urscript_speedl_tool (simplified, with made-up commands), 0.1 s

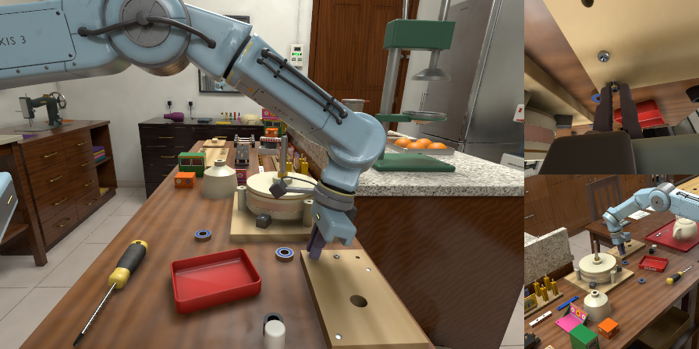R 98 273 429, -25 97 -1, 5 0 -100, 10. Base. Camera 312, 1 31 95, 100 -2 0

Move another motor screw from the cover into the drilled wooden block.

speedl(in_tool([0.001, 0.000, 0.005, 0.00, 0.00, 0.00]), a=5)
rq_move(230)
set_base([0.000, 0.000, 0.00])
